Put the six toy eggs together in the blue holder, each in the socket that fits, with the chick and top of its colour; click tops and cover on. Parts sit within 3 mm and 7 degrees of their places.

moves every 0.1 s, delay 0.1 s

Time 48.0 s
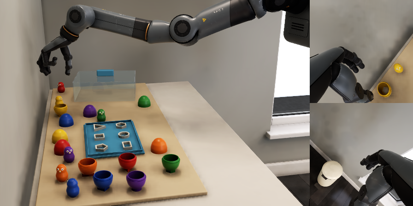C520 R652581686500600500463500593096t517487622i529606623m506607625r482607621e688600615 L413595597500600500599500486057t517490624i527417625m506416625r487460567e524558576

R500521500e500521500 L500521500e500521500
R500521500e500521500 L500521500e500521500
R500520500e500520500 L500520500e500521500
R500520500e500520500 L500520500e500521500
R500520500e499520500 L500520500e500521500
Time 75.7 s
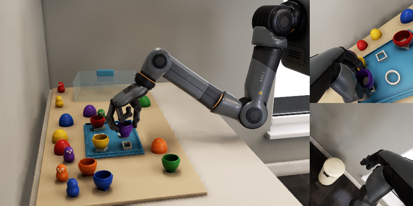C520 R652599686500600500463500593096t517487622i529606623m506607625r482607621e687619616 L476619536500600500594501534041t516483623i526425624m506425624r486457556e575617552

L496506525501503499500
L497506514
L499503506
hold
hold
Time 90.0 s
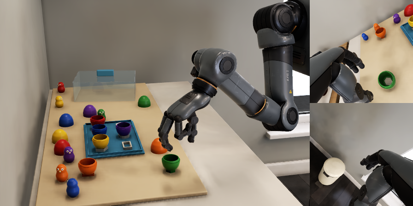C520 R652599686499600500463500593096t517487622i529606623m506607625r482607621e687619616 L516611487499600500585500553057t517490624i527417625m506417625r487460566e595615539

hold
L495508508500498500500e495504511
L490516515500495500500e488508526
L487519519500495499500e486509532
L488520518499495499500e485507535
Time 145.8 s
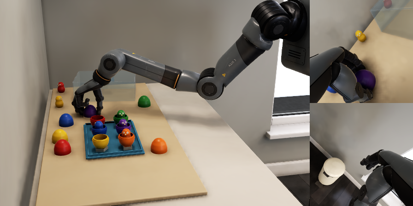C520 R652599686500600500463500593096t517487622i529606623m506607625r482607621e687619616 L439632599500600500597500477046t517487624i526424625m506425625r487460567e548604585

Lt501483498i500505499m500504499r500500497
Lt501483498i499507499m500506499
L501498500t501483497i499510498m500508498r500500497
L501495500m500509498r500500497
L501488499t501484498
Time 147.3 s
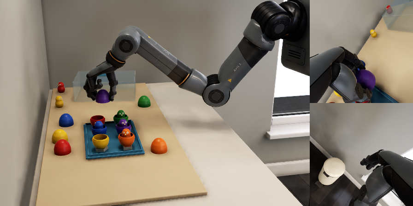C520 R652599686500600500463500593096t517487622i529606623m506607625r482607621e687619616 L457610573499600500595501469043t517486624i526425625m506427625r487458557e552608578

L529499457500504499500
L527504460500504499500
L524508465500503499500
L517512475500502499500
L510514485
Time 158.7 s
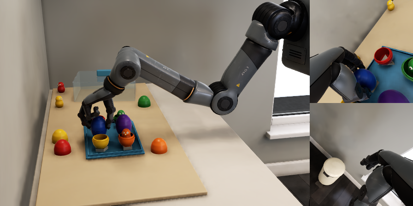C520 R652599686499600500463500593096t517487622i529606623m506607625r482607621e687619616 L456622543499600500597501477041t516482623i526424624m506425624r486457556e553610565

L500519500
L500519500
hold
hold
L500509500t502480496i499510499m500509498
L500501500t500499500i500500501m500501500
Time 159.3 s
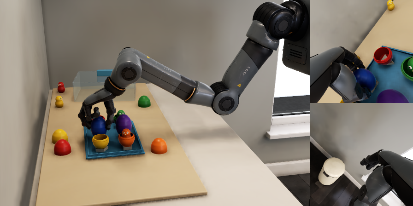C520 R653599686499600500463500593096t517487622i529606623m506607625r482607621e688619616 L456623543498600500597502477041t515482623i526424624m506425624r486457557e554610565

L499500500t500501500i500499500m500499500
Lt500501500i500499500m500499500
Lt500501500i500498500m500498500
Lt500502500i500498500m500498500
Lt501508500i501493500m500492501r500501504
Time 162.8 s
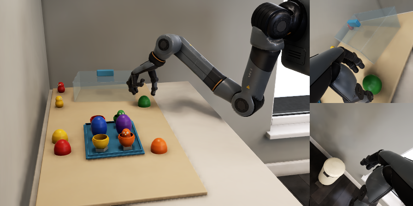C520 R652599686500600500463500593096t517487622i529606623m506607625r482607621e687619616 L489623624500600499595500467057t517490623i527417625m506416625r487459566e580618579

L500520499e500503482
L500513500501500500500e500501487
L501506500e500500493
hold
L500500500
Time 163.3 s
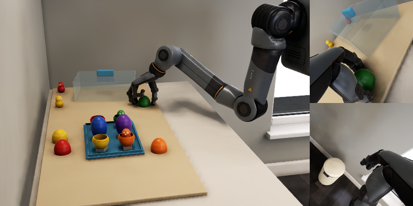C520 R652599686499600500463500593096t517487622i529606623m506607625r482607621e687619616 L489632624500600500595500469057t517490623i527417625m506416625r487459566e580619571

hold
Lt500497500i500503500m500503500
Lt500495500i500505500m500505500
Lt500495500m500505500
Lt500495500i500505500m500505500
Lt500496500i500505500m500505500
Lt500501500i500502500m500505500
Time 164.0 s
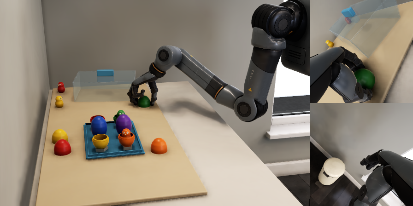C520 R652599686499600500463500593096t517487622i529606623m506607625r482607621e687619616 L489632624500600500595500469046t517485623i526422625m506423625r487459566e580619571

Li500499500m500505500
Lt500494500i500502500m500502500
Lt501486499i500506499m500503499r500500498
Lt501481497i499509499m500505498r500500497
Lm500506498
L500498500t501483497i499509499m500509498r500500497e497500497
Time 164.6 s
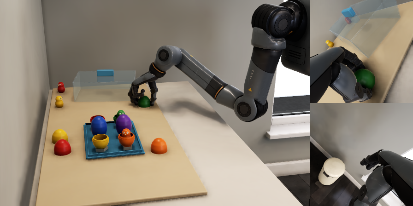C520 R652599686499600500463500593096t517487622i529606623m506607625r482607621e687619616 L489632624500600500595500469044t517484624i526423625m506424625r487459565e580619571

L500496500r500500497e493499493
L499489499i499510499e488498489
L498481496r500500497e483497486
L496476487e478495479
L493474478500501500500e476493472
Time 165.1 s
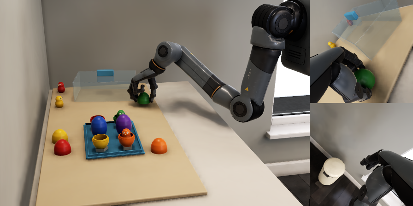C520 R652599686499600500463500593096t517487622i529606623m506607625r482607621e687619616 L488627623500600500595500469043t517483623i526423625m506424625r487459560e575618566

L489475468r500499498e482493475
L487479461500502499500e489494480
L486483458
L485487455500502500500r500499499
L485491454500502500500
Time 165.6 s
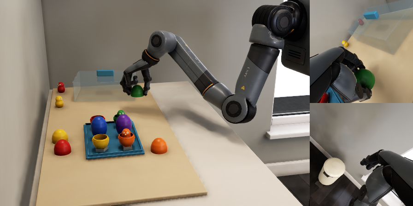C520 R652599686499600500463500593096t517487622i529606623m506607625r482607621e687619616 L482616605500600500594500467043t517483623i526423625m506424625r487458558e567615554

L486494454500502500500
L487496453500502500500
L487498454
L489500457500501500500
L491502462500501500500
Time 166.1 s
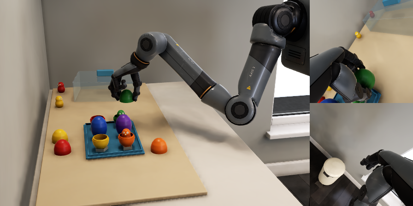C520 R652599686499600500463500593096t517487622i529606623m506607625r482607621e687619616 L474613578500600500593500463043t517483623i526423625m506424625r486458557e566612541

L493504472500501500500
L495505480
L497503490
L499501497
hold
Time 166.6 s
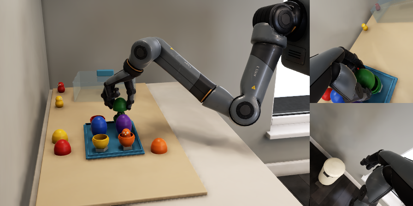C520 R651599686499600500463500593096t517487622i529606623m506607625r482607621e687619616 L471614566500600500592500461043t517483623i526423625m506424625r486458557e567611538

hold
L501506501
L502511501501501500500
L502513500
L501512500501500500500
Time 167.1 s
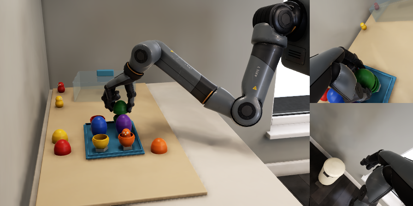C520 R652599686500600500463500593096t517487622i529606623m506607625r482607621e687619616 L471618566500600501592500461043t517483623i526423625m506424625r486458557e568611538

L500509500
L500506500t503484497
L500505500
L500504500
hold
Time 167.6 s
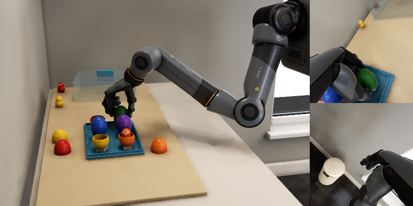C520 R652599686500600500463500593096t517487622i529606623m506607625r482607621e687619616 L471622567500600501592501461043t517484623i526423625m506425625r486458557e571612539

L501502500
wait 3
L501504500t502474495i499514497m500513496
L501507500t503463489i498520495m500518494
L501510500
L501513500t503462488i498521495m500519494
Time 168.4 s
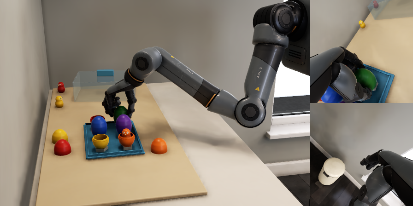C520 R652599686499600500463500593096t517487622i529606623m506607625r482607621e687619616 L471622567499600502592501461042t517483623i526424625m506425624r486458557e571612539

L500516500
L500519500
hold
hold
L500518499
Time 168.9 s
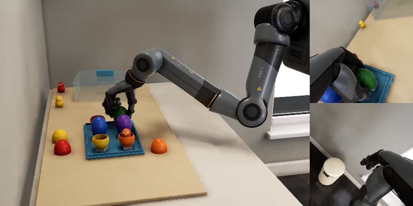C520 R652599686499600500463500593096t517487622i529606623m506607625r482607621e688619616 L471623567498600502592503461041t516482623i526424625m506425624r486458557e572613539

hold
L500516499t503471493i499515497m500514496
L500509499t501490499i500505500m500505499
L500501500t500501500i500499500m500500501
L500500500i500499500m500499500
Lt500502500i500499500m500499500
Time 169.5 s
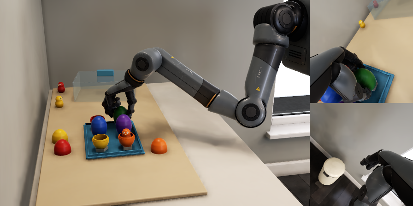C520 R652599686499600500463500593096t517487622i529606623m506607625r482607621e687619616 L471622567499600501592501461044t516484623i526423625m506424624r486458557e571612539

Lt500501500i500498500m500498500
Lt500506500i501495500m500495500r500501501
Lt501506500i501492500m500492500r500501505
L500499500i501494500r500502506
L500489500t501501500i500499500m500497500r500502506
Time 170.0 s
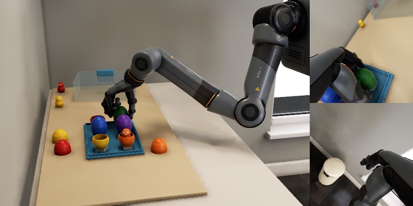C520 R652598686499600500463500593096t517487622i529606623m506607625r482607621e687619616 L471623567500600501592500461055t516489623i527417625m506419625r487458558e571612539

L501479498r500501505
L506473491500502500500m500501500
L513472481500505500500m500501500
L522478470499511500500r500500501
L528485461499515500500r500500501
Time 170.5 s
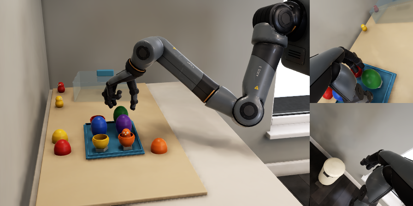C520 R651599686500600500463500593096t517487622i529606623m506607625r482607621e687619616 L474612562500600501590500457058t517490623i527416625m506416625r487460566e569610535

L531491457500517500500
L533497457500518500500e524495481
L534503459500517499500e525496485
L534509461501517499500e527494484
L531515465501516499500e531487478
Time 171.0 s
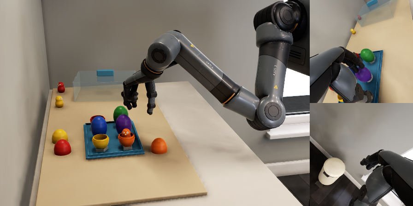C520 R652599686500600500463500593096t517487622i529606623m506607625r482607621e687619616 L491608540499600499573500432057t517490623i527416625m506416625r487460567e581607524

L526519470500514499500e528487481
L518521479500511500500
L510520489500508500500
L504513496500505499500
hold
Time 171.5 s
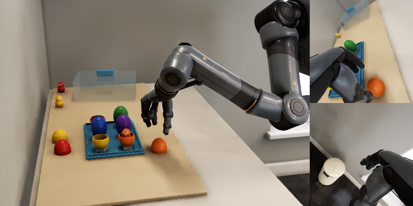C520 R652598686499600500463500593096t517487622i529606623m506607625r482607621e687619616 L503618527499600500554500416057t517490623i527416625m506416625r487460567e594603518

hold
hold
L499510501
L499521501
L499526501
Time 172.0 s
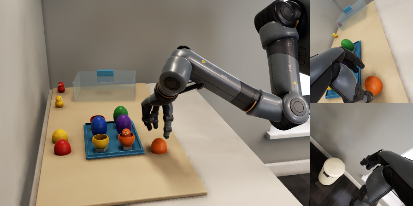C520 R652599686499600500463500593096t517487622i529606623m506607625r482607621e687619616 L503622527500600500553500415057t517490623i527416625m506416625r487460567e594604519

L500525501
L501520500
L500513500
L500506500
hold
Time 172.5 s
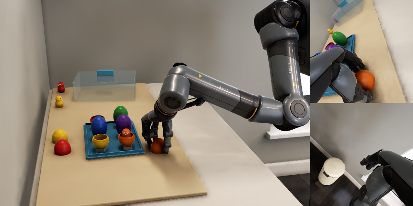C520 R652599686499600500463500593096t517487622i529606623m506607625r482607621e687619616 L503632527500600500553500415057t517490623i527416625m506416625r487460567e596606521

L500500500
hold
Lt500497500i500503500m500503500
Lt500494500i500505500m500505500
Lm500505500
Lt500495500i500505500m500505500
Lt500496500i500505500m500505500
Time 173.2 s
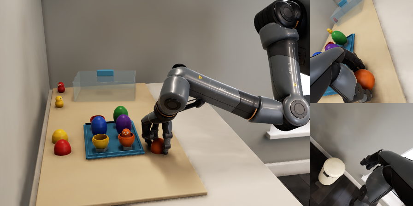C520 R652599686500600500463500593096t517487622i529606623m506607625r482607621e687619616 L503633527500600500553500415049t517486623i527420625m506420625r487460567e596606521

Lt500501500i500505500m500505500
Lt500498500i500501500m500501500
Lt501491499i500503499m500503499r500500498
Lt501483498i500505499m500504498r500500497
Lt501483498i500506499m500506498
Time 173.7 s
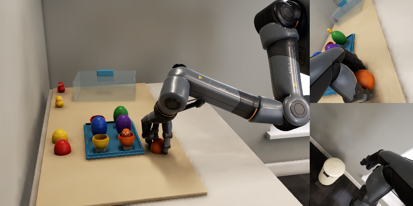C520 R652599686499600500463500593096t517487622i529606623m506607625r482607621e687619616 L503633527500600500553500415045t517485623i526423625m506423625r487460566e596606521

Lt501483497i499508499m500508498r500500497
L500498500i499509499m500509498r500500497
L500495500
L500487500r500500497
L498479500500498500500
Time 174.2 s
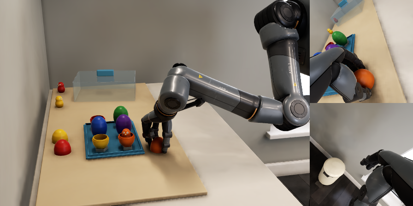C520 R652599686500600500463500593096t517487622i529606623m506607625r482607621e687619616 L503631527500600500553500415043t516483623i526423625m506423624r487460561e596605520

L492472500500493500500
L485468501500487500500r500499498
L475470503500484500500e478500499
L466474503500483500500
L462484503500483500500r500499498
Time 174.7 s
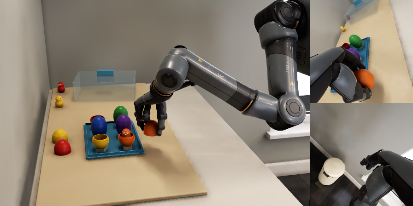C520 R652599686499600500463500593096t517487622i529606623m506607625r482607621e687619616 L496617527500600500567500425043t516483623i526423625m506423624r487459558e590604518

L464494503500485500500
L472502503500488501500
L481506502499492501500
L491505501499496501500
hold
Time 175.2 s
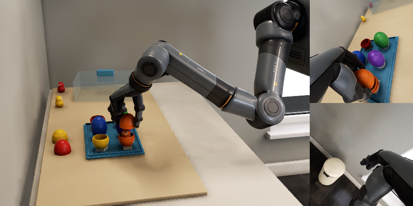C520 R651599686499600500463500593096t517487622i529606623m506607625r482607621e687619616 L479614529500600500583500445043t516483623i526423625m506423624r487458557e577604520

hold
hold
L500506499501500500500
L501512499502500500500
L501514499
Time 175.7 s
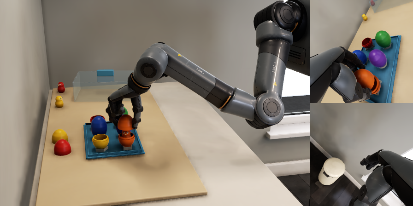C520 R652599686499600500463500593096t517487622i529606623m506607625r482607621e687619616 L479616529500600501584501445043t516483623i526423625m506423624r487458556e578605521

L500512500
L500509500
L500507500
L500505500
L500504500
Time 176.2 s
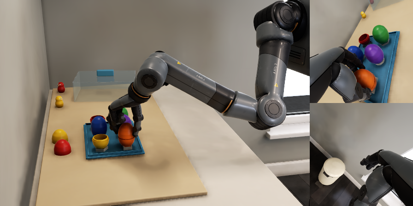C520 R652599686500600500463500593096t517487622i529606623m506607625r482607621e687619616 L479621529500600502584501445043t516483623i526423625m506423624r487458556e579605522

hold
hold
L500502500
hold
Lt502480497i499510499m500510498r500499500
L500504500t504469492i499516497m500516496r500499501
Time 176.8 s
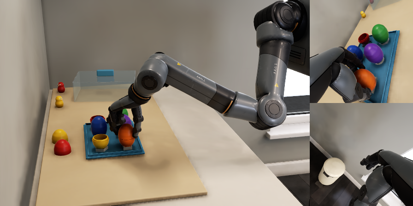C520 R652599686499600500463500593096t517487622i529606623m506607625r482607621e687619616 L479622529500600502584501445043t516483623i526423625m506423624r487458556e580606522

L500507500t504463489i498519496m500518495
L500510500t504462488i498520495m500519494
L500514500r500500499
L500517500m500519494
L500518500
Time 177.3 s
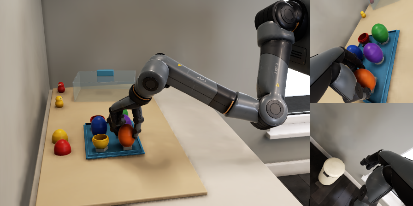C520 R652599686499600500463500593096t517487622i529606623m506607625r482607621e687619616 L479623529498600502584502445041t516482623i526424624m506424624r486457557e580606522

L500518500
hold
hold
L500509499t502480496i499510499m500510498
L500501499t500499500i500500501m500501500
L499501499t500501500i500499500m500499500
